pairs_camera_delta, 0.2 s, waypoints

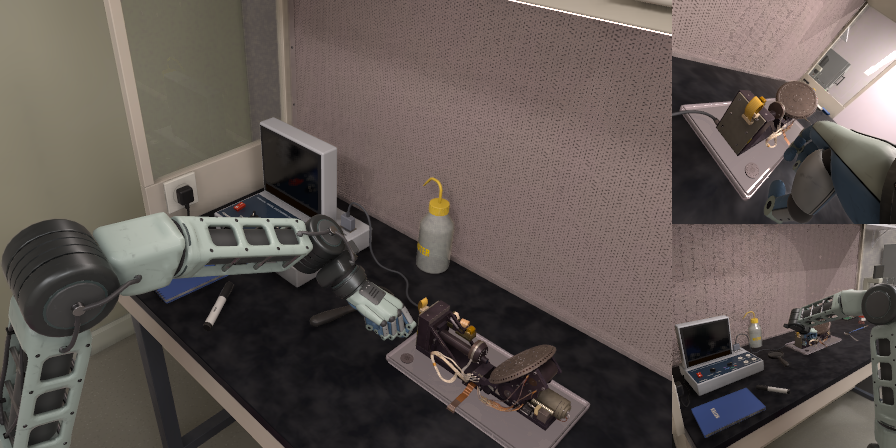R 98 197 1082, 20 84 51, 85 11 -52, 16, tips 14 19 91, 14 59 91, 5 37 62, -8 33 55, -18 34 49. Camera 837, 1 -83 -56

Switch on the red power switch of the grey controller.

position x=-1 y=-2 z=-1 rotation rx=-0.2 ry=-0.3 rz=-0.5 grip=+1 thumb thumb_x=+0 thumb_y=+0 thumb_z=+0 index index_x=+0 index_y=+0 index_z=+0 middle middle_x=+0 middle_y=+0 middle_z=+0 ring ring_x=+0 ring_y=+0 ring_z=+0 little little_x=+0 little_y=-1 little_z=+2
